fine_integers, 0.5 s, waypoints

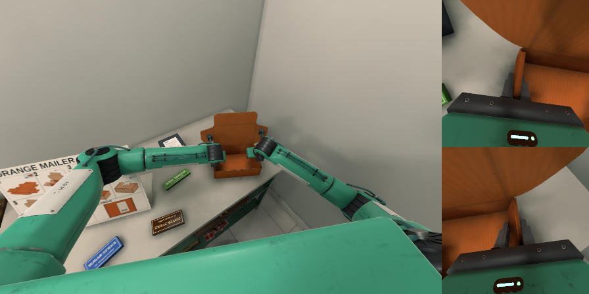R 595 -264 40, 50 -6 -87, -5 -100 4, 24. L 608 -45 25, 50 -2 -87, -6 -100 -2, 9. Base. Head -9 49. Camera 129 -11 673, 65 -10 -75, -15 -99 0
59500,-26377,3982,29858,-591,7968,2381,60794,-4478,2542,-30311,1018,-8143,900,0,0,0,-1516,8484

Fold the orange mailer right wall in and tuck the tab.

59632,-27037,4002,29733,-640,7903,941,60818,-4275,1147,-30000,1010,-8100,0,0,0,0,-1518,8484
